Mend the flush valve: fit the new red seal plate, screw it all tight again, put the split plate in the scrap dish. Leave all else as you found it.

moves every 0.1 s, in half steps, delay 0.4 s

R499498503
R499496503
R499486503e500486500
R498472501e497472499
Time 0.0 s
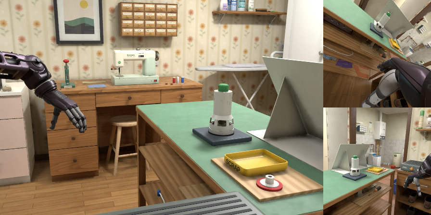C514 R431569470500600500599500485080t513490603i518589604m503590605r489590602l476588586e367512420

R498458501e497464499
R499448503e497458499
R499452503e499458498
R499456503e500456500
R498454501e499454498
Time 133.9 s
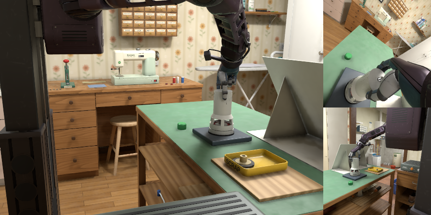C514 R551548493501600499508501600050t512507605i520570605m504570605r492534549l482533544e524474420

R495502498499528503500e500472518
R496504500499526503500r499501499l500501499e499514485
R496504500498538501500e496554453
R496504500497568499500
R497504499499596498500e498588461
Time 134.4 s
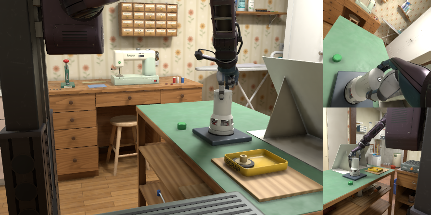C514 R551548493500600499534501594050t512507605i520570605m504570605r492535548l482534543e524459427

R499502498501612497500e508560507
R497502499499616498500
R496502500499616498500e523520571
R496504500498614501500e524486597
R496504500498614501500e520452624
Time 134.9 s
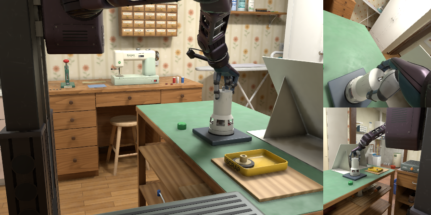C514 R551548493499600499576501564050t511508605i520570605m504571605r491535547l482535543e523471419

R495502498497614499500e510444631
R495502498497616499500e498446633
R494502496496604502500t509535492r500501500e490460613
R494502496498566501500t513535492m499479495
Rt517535492
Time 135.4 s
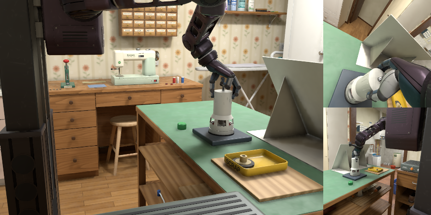C514 R551549493500600501597500474050t509508604i520570605m505571605r491535547l482535543e528472437

Rt520536492m498477494
Rt521536491
Rt517533493i496484497m497480495
Rt507515499i497493499m498491498e498494505
Rt497500499i500501500m500501500
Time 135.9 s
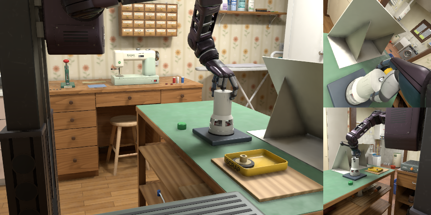C514 R552549494501600500569499427049t503508603i523568605m508571605r491536547l482535543e527464458

Rt497498499i500503500m500503500
R492500497499506503500t497496499i500504500m500504500
Rt501489500i499510500m499511500r500500501l500500501
Rt506491501i498510500m499508500r500498505l501498505
R496500502t507496501i497506500m498502500r500499504l500499503
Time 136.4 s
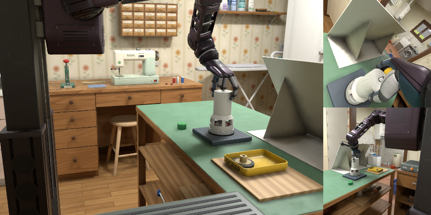C514 R551549493501600500568499427052t505506604i523570605m508573605r491536547l482535543e527463459

Rt506502501i498501500r500497504l501498505
Ri498498500r500499504e497492508
Rt502502500r500499504l501499503
R496482502e494476505
R496458502l500500501e492464497
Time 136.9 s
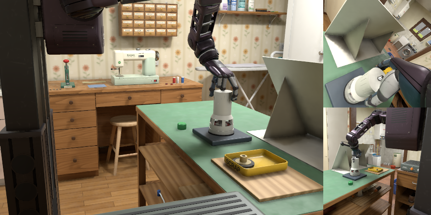C514 R551549493500600500567500426071t509497604i521580606m506581605r491535551l482534546e527463459

R496436502500498500500t501500500e484442499
R496426504500496500500e478430500
R486438512498478501500e479440497
R472462521498454501500e485456492
R463488528500438500500e495480485
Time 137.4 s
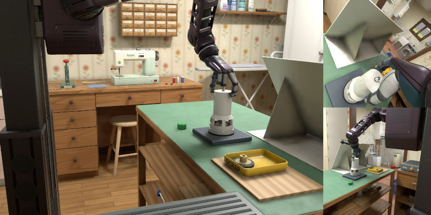C514 R550544493500600500567500426066t512500604i520579605m506579605r491533555l482533550e526459460

R460504531500432500500e499494485
R456518533500428500500e505510484
R454524534500426500500e513528478
R453530535501424502500e519540470
R454534537501422502500e522552464
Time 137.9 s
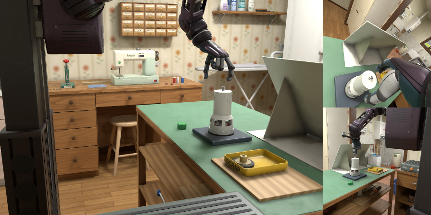C514 R545534497500600499587499450066t512500604i520579605m506579605r491533555l482533550e522446458

R454540534501422502500e519552470
R454544534500424500500e517552476
R454550534500424500500e516566470
R455554536501422502500e515586459
R457564535501424502500e512592462
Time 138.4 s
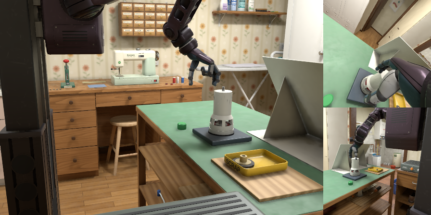C514 R535541505500600499599500513066t512500604i520579605m506579605r491533555l482533550e525453453

R460572531503428501500e507584479
R466576526502442499500
R474574520500458500500e499570498
R485554510500478500500
R493526504
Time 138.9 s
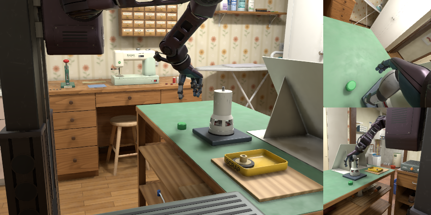C514 R524554513500600499571501570066t512500604i520579605m506579605r491533555l482533550e529470446

hold
hold
hold
hold
hold
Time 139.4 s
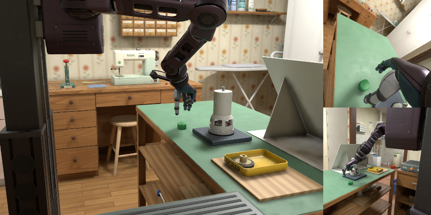C514 R520567517500600499551501586066t512500604i520579605m506579605r491533555l482533550e529484445

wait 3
R496518502t500508500i500494500m500493500
R496538502t500505501i500499500m500498500
R497550504t501516500i500493500m500493499r500501499l500500499
R497550504502500499500t500504500i500496500m500495500r500501500l500500501
R496544502e489552492
R498538501t500499500i500496500m500495501r500500501l500500501e489546488
R500524500500500500500t500509499m500496500l500500499
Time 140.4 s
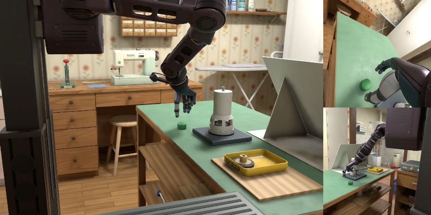C514 R520570517500600499551501586058t513505605i520575606m506575605r491533555l482533550e528488445

Rt501523496i499490499m499490498r500500498l501500498
Rt500505499i500497499m500496499r500499500l501500500
Rt500493501i500501500m500502500
Rt499486502r500500501l500500501
hold
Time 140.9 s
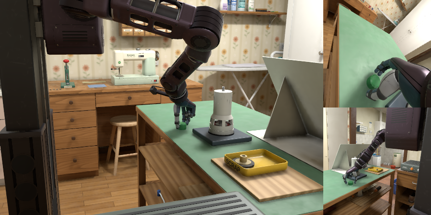C514 R520580517500600500551500586045t513511605i520569606m506568606r491534555l482533550e526498444

Rt500497500
hold
hold
Re495512491
Re488532477
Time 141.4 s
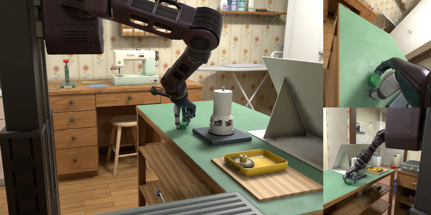C514 R520581517500600500551500586044t512511605i519568605m505567605r492534555l482533550e526498444

Re479550463
Re473560460
Re469560462
Rt500502500i500499500m500499500e465562466
Rt500505500i500495500m500495500e470548477
R498500505t500505500
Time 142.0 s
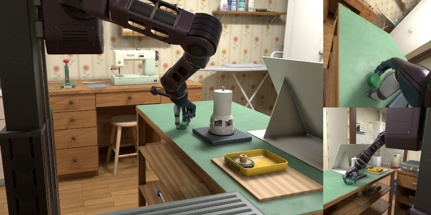C514 R520581517500600500551500586044t513511605i519568605m505568605r492534555l482533550e524503440

Rt500505500i500495500m500495500
Rt500504500i500495500m500495500
Rt500504500i500495500m500495500
Rt500504500i500495500m500495500
Rt500505500i500495500m500495500
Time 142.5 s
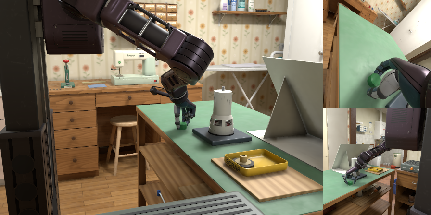C514 R520581517500600500551500586037t513515605i519564605m505564605r492534555l482533550e518515433

Rt500501500i500499500m499500500
Rt500507498i500497499m500498499l500500499
Rt501513497i500495498m500496498r500500498l500500498
Rt501516496i499493498m500493498l501500498
Ri499493498r500500497l501500498
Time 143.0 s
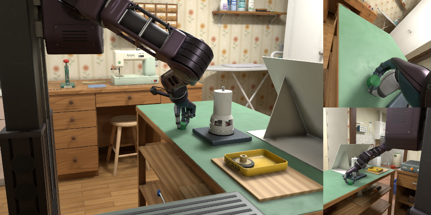C514 R520581517500600500551500586027t513519605i520558606m505558605r492534555l482533550e518515434

R496486502i499492498m500492497l501501498
R496466502r500500498
R500444500500498500500r500500498l500500498
R505426497500494500500r500500498l500500498
R513410491500482500500
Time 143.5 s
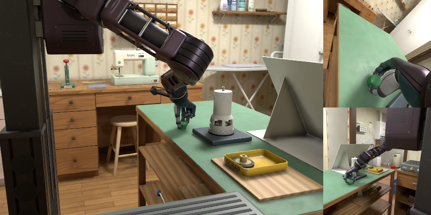C514 R520581517500600500551500586024t513521604i520558605m505558605r492534553l482533548e518515434

R524398481500466500500r500500498l500500498
R535396471498450501500e528372466
R543404465498440501500e520356470
R549416464498438501500r500501498l500501499e510366475
R552428465500440500500e499414476
